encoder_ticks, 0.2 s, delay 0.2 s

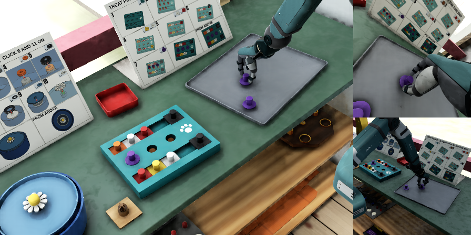R joints 4 46 104 -8 7, 653 -18 855, 1 7 -100, 99 -15 0, 19, tips 15 23 124, 16 71 125, 6 43 74. Torso joints 663. Camera -222 764 1785, 63 -36 -68, -57 -82 -9
2089,2577,3235,1958,2123,19,15,23,124,16,71,125,6,43,74,663

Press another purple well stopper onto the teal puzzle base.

2088,2582,3235,1952,2124,14,15,29,124,15,66,125,6,44,74,663
